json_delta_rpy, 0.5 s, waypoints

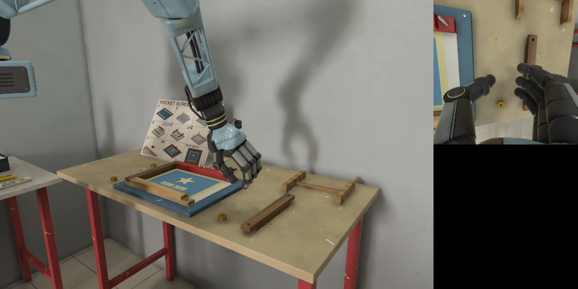R 679 -197 99, 35 -12 -93, 32 -92 24, 42, tips 0 -34 175, 30 31 178, 0 31 178, -30 31 178. Camera 168 -948 433, 48 84 -25, 86 -50 -2

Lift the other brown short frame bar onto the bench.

{"arm": {"position": {"x": -63.3, "y": 171.8, "z": 0.0}, "rotation": {"roll": 5.5, "pitch": -6.6, "yaw": 1.0}, "grip": 0.28, "thumb": {"thumb_x": 0.0, "thumb_y": -0.3, "thumb_z": -0.2}, "index": {"index_x": 0.0, "index_y": 0.2, "index_z": 0.0}, "middle": {"middle_x": 0.0, "middle_y": 0.2, "middle_z": -0.1}, "ring": {"ring_x": 0.0, "ring_y": 0.1, "ring_z": -0.1}}}
